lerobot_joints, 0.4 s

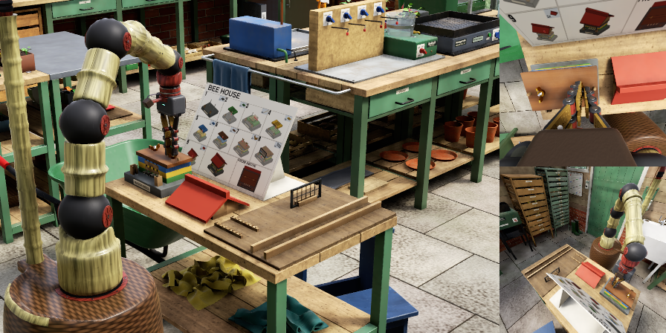R joints -33 9 23 84 -1 64 35, 518 318 126, 0 -1 -100, -2 -100 1, 4. Torso joints 53. Base. Camera -760 -1544 952, 60 71 -37, 76 -65 -1
{"j1.pos": -33.4, "j2.pos": 9.1, "j3.pos": 23.2, "j4.pos": 83.9, "j5.pos": -0.7, "j6.pos": 64.1, "j7.pos": 34.8, "grip.pos": 3, "t1.pos": 52.9, "forward.pos": 0.0, "left.pos": 0.0, "turn_left.pos": 0.0}

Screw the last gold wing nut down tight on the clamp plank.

{"j1.pos": -33.3, "j2.pos": 9.0, "j3.pos": 23.1, "j4.pos": 83.8, "j5.pos": -0.3, "j6.pos": 64.1, "j7.pos": 41.2, "grip.pos": 0, "t1.pos": 52.9, "forward.pos": 0.0, "left.pos": 0.1, "turn_left.pos": 0.0}
